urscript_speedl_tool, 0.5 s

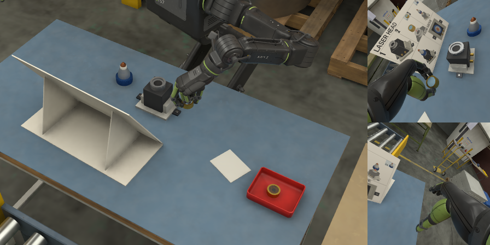R -491 878 1355, 0 100 0, -70 0 -71, 96, tips 15 -12 123, 21 106 124, 4 106 125, -13 107 122, -28 104 102. L 38 1077 1087, 0 100 -1, 98 0 20, 30, tips 15 -24 124, 24 -71 126, 6 -68 125, -10 -41 57, -22 -41 51. Base. Camera 2069, 2 73 68, 100 -2 0

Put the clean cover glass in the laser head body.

speedl(in_tool([0.000, 0.001, 0.000, 0.00, 0.00, 0.00]), a=5) # right
rq_move(0) # right
set_thumb([0.000, 0.000, 0.000]) # right
set_index([0.000, 0.000, 0.000]) # right
set_middle([0.000, 0.000, 0.000]) # right
set_ring([0.000, 0.000, 0.000]) # right
set_little([0.000, 0.000, 0.000]) # right
speedl(in_tool([0.176, -0.105, -0.069, 0.00, 0.00, 0.00]), a=5) # left
rq_move(214) # left
set_thumb([-0.001, 0.009, 0.002]) # left
set_index([-0.001, -0.005, 0.000]) # left
set_middle([0.001, -0.005, 0.002]) # left
set_ring([0.000, -0.005, -0.003]) # left
set_little([0.000, 0.000, 0.000]) # left
set_base([0.000, 0.000, 0.000])
